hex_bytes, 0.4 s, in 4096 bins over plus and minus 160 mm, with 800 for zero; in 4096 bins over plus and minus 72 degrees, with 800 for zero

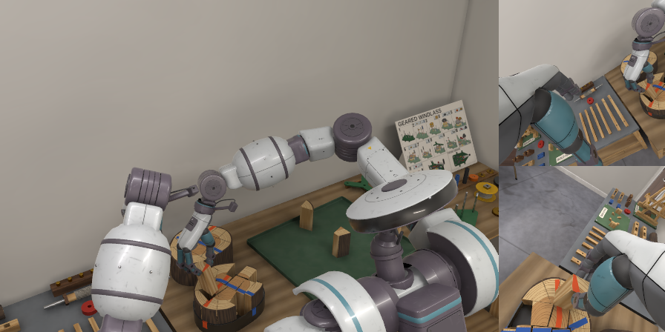R -155 1145 1316, 20 98 -2, -78 14 -60, 26, tips 21 33 153, 30 79 155, 6 81 154. L -253 852 1064, 0 100 0, 52 0 -85, 119, tips 21 14 152, 30 -130 154, 6 -130 154. Base. Camera 1368, -1 52 86, 100 1 0

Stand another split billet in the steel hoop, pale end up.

7D78348967F87FC864E69800800800800800800800800800800800800800800800000800800800800800800800800800800800800
